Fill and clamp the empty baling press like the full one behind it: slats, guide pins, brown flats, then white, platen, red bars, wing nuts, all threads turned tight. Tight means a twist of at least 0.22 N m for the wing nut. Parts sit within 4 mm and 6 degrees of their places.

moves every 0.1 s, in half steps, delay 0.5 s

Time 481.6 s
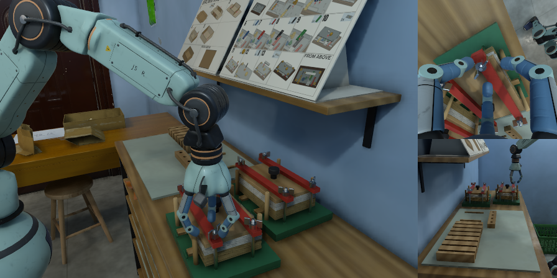C520 R496593378500600500422500562046t500469646i527515646m474516647e422493404

R518500543500522500500t500505499
R534500534501522502500
R544502517501522502500t500503499
R548502500500522500500
R540502481500522500500
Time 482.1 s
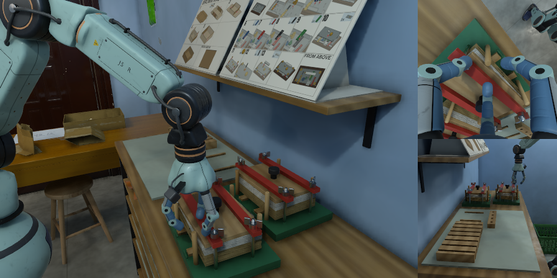C520 R490593386501600500439500580047t500467647i527516646m474516647e417488408

R529502469500522500500t500498500
R511502464499524498500t500497501
R495502464499522498500t500495501
R478502471500522500500t500494502
R469500483500524500500t500494502
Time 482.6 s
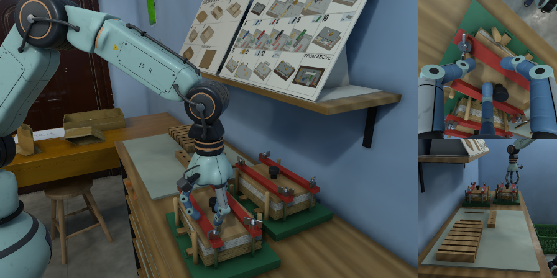C520 R500593388499600500456500590043t500473646i527516646m474516647e424495408

R466500503500524500500t500495501
R468500521500522500500
R482500534500522500500
R498500540501524502500t500503500
R519500539501524502500t500504500
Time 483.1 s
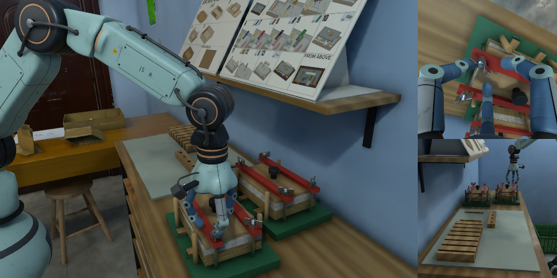C520 R498594380500600500476500597046t500468647i527516646m474516647e423494405

R533500531500522500500t500506499
R543502515500522500500t500506499
R547502498500522500500t500506499
R542502480500522500500t500504499
R533502468500522500500
